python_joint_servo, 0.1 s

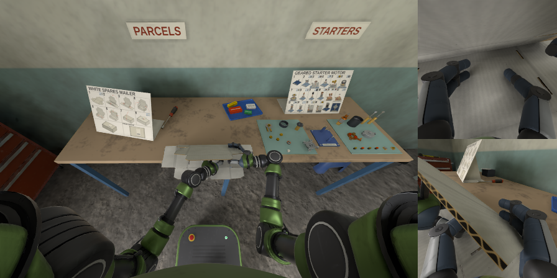R joints 16 0 98 81 -110 2, 525 -105 936, 60 79 -11, 80 -58 17, 40, tips 0 -29 145, 12 28 147, -12 29 147. L joints -27 -12 109 41 -40 55, 535 -24 869, 90 -17 -39, -24 -96 -12, 60, tips 0 39 146, 12 -38 147, -12 -39 147. Torso joints 592. Base. Head 0 53. Camera 103 1 1590, 61 0 -79, 0 -100 0
right.servo_j([0.274, 0.000, 1.719, 1.419, -1.917, 0.027])
right.gripper.move(0.040)
right.move_thumb(0.000, -0.029, 0.145)
right.move_index(0.012, 0.028, 0.147)
right.move_middle(-0.012, 0.029, 0.147)
left.servo_j([-0.476, -0.205, 1.905, 0.714, -0.695, 0.964])
left.gripper.move(0.060)
left.move_thumb(0.000, 0.039, 0.146)
left.move_index(0.012, -0.038, 0.147)
left.move_middle(-0.012, -0.039, 0.147)
torso.move(0.592)
base.move(0.000, 0.000, 0.000)
head.move(0.000, 0.919)

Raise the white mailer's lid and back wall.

right.servo_j([0.278, -0.010, 1.716, 1.397, -1.916, -0.038])
right.gripper.move(0.039)
right.move_middle(-0.012, 0.027, 0.146)
left.servo_j([-0.483, -0.198, 1.882, 0.678, -0.700, 0.986])
left.gripper.move(0.072)
left.move_thumb(0.000, 0.050, 0.146)
left.move_middle(-0.012, -0.039, 0.148)
